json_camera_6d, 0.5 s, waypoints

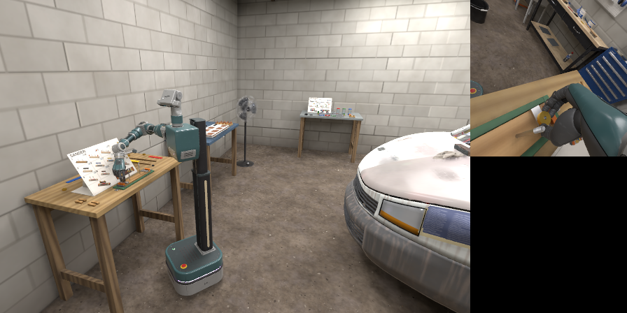R -767 156 1735, 1 95 33, 26 31 -91, 18, tips 14 30 124, 23 64 125, 6 62 125, -10 41 57, -22 41 52. Base. Camera 768, 0 -94 -33
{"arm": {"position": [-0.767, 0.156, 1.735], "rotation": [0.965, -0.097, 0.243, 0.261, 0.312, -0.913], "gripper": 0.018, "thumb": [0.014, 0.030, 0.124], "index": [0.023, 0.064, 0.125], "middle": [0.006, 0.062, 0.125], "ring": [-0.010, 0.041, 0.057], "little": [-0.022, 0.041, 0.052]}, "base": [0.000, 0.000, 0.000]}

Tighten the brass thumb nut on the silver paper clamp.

{"arm": {"position": [-0.766, 0.156, 1.735], "rotation": [0.901, -0.151, 0.408, 0.435, 0.290, -0.853], "gripper": 0.022, "thumb": [0.014, 0.028, 0.124], "index": [0.024, 0.067, 0.125], "middle": [0.006, 0.065, 0.125], "ring": [-0.010, 0.041, 0.056], "little": [-0.021, 0.041, 0.052]}, "base": [0.000, 0.000, 0.000]}
